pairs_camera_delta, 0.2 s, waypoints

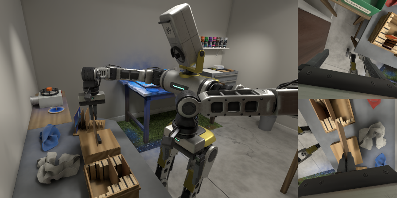R -265 87 803, -4 93 35, -92 10 -37, 4. L 93 207 511, -4 94 35, -62 -30 72, 110. Base. Camera 650, 4 -94 -35

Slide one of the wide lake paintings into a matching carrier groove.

R: position x=+20 y=+19 z=-47 rotation rx=-0.4 ry=-1.4 rz=-0.6 grip=-3 | L: position x=+0 y=+0 z=+0 rotation rx=+0.1 ry=+0.0 rz=+0.0 | base forward=+0 left=+0 turn_left=+0.0
